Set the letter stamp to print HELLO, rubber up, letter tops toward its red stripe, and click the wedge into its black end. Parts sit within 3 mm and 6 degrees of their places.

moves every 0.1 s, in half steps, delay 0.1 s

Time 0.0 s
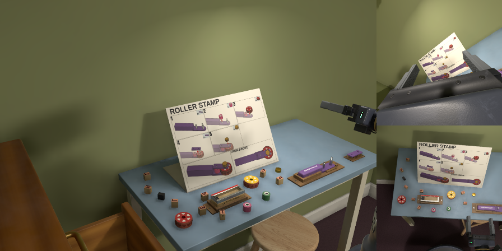C525 R604601502441507580576537553110e609555388

hold
B505502500
B516508500
B530514500
B539518501
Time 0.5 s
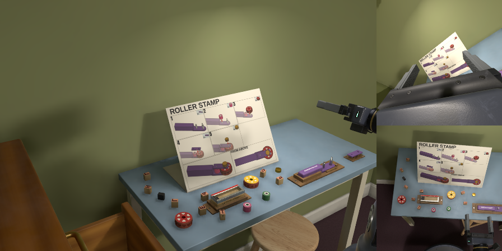C525 R600601503441507580576538553110e606555389

B539518501
B532515500
B519509500
hold
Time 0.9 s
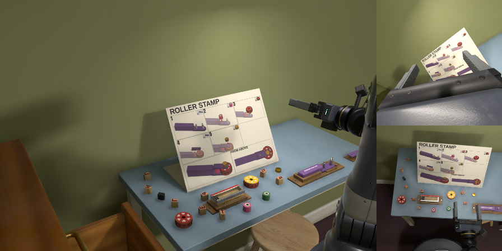C525 R582601507441507580576537553110e588555393

hold
hold
R499500502
hold
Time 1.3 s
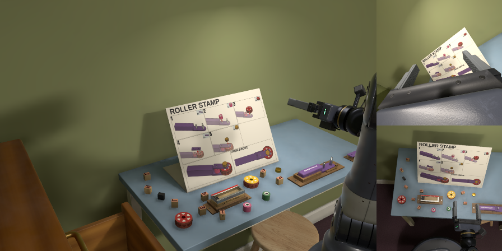C525 R582601507441507580576537553110e587555393

hold
hold
R500510510502488497500
R500520517506476492496
R498526519505474486500
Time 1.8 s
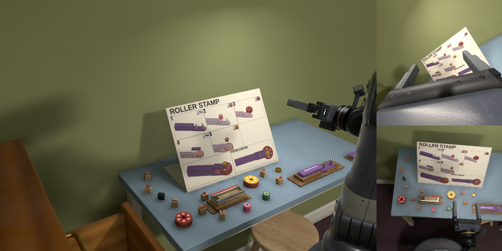C525 R582602507438507578575536556110e588554397

R490528513504474478496
R483528510503474470500
R480530507501476466496
R476532505501476461500
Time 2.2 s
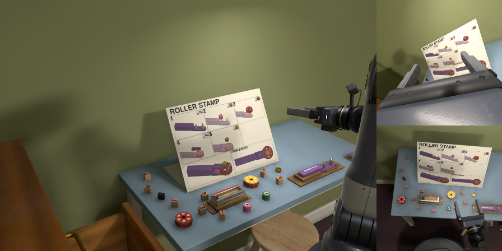C525 R580607510427514567568525569102e594550410

R472534501502476457496
R467534501501478456500
R461534499502480454496
R455536497502478454500
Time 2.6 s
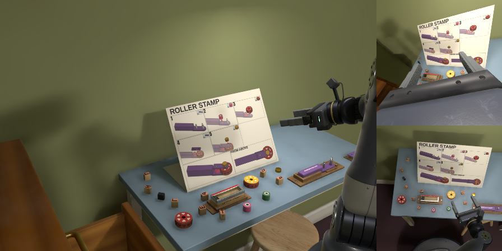C525 R574615511424540552557502582094e596550411

R450538497503478452496
R447538498505478454500
R440536497505476454496
R432538497505476456500
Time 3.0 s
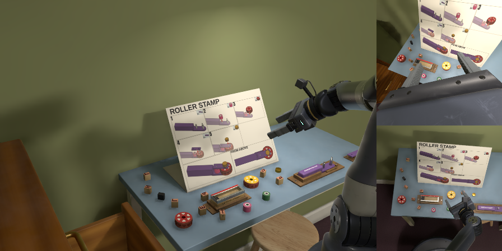C525 R564622511433561543543485589086e600550411

R430538498507474460496
R422538497509472462500
R420540498509470464496
R416540500508470469500
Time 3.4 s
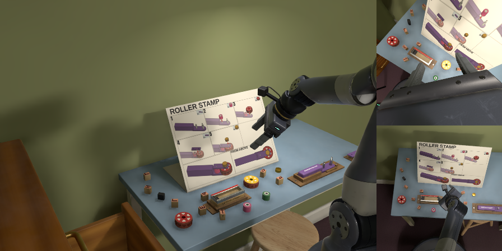C525 R546632511451580534514469594078e601549419

R413540500507468470496
R408540499506466472500
R408538499506466475496
R410536500506466479500
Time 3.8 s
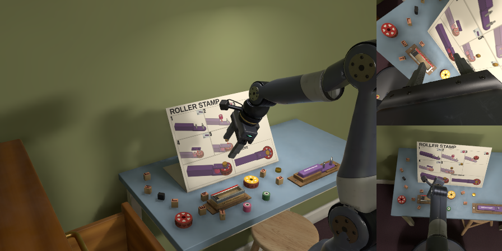C525 R529639511462588529487464592070e592550433

R410538500503464480496
R406538502503462480500
R409536502502462481496
R413534503499464484500
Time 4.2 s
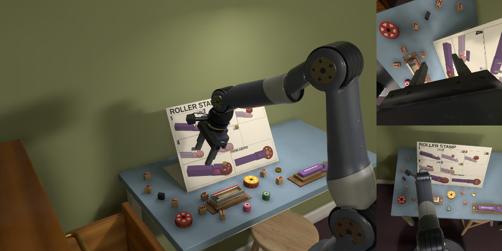C525 R505649511473593522453467582062e576556446

R416534502498464483496
R420532503496464482500
R422532504495464484496
R428530504494466485500
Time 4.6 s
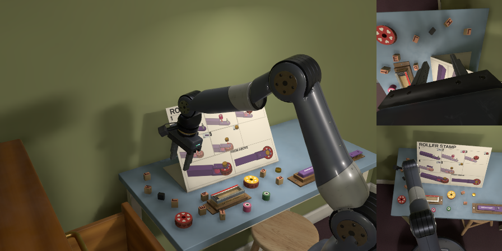C525 R486657512481597514428477565054e558566455

R433528503494468485500
R440526503494470485500
R448522503494472488500
R453520503494474488500
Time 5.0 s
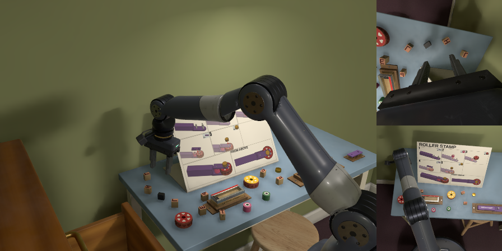C525 R471663513491599506412489546050e543581462

R460518503494478491500
R470514503496482492500
R480508503496486495500
R490504500
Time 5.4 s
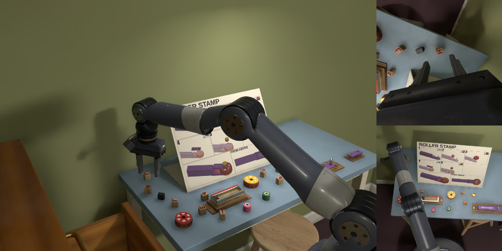C525 R462668513499600501405499531050e533597466

R498502499500498500500
R503498500
hold
hold
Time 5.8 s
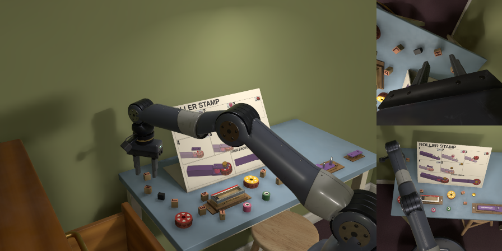C525 R461668513500600500404500527050e531600467

hold
R503496500
R504496501
hold
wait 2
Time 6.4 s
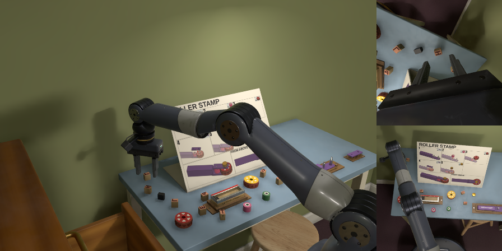C525 R461668513500600500404500527050e531600467

R502500497500500500489
R502504497
R502510494
R503518492500502500500
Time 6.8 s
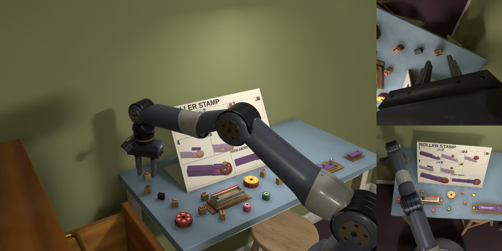C525 R461669513500600500404500527039e531600467

R504522495
R501524498
R501522498
R503516500
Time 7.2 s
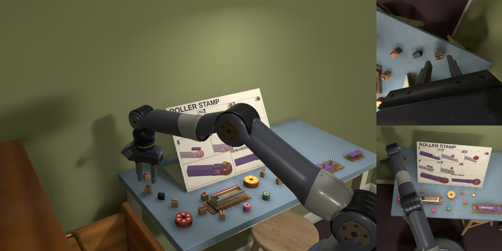C525 R461674512500600500404500528039e531600467

R503508500
R503502500
hold
hold
R502506501
